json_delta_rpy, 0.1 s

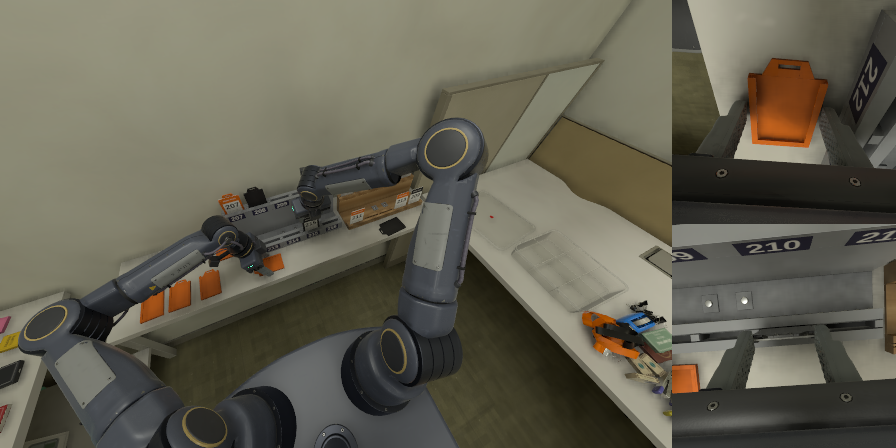R 538 -141 104, 35 1 -94, 1 -100 0, 53. L 471 41 15, -1 -31 -95, 100 -2 0, 65. Base. Camera 44 -29 685, 58 -24 -78, -39 -92 0

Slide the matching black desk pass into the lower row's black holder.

{"right": {"grip": 0.62}, "left": {"grip": 0.51}}
